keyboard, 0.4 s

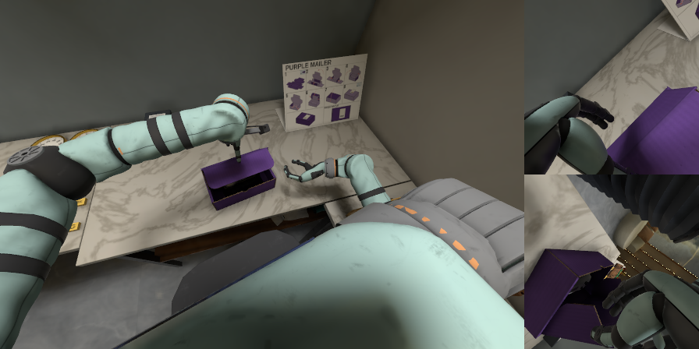R 109 508 344, -66 28 70, -69 14 -71, 24, tips 13 21 105, 18 57 105, 3 57 105. L -80 429 346, 6 99 -12, 40 -14 -90, 70, tips 12 2 104, 18 -81 105, 3 -81 105. Base. Head -26 57. Camera 665, 1 86 52, 100 -1 0

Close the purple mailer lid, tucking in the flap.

L> d1 f16 s1 x1
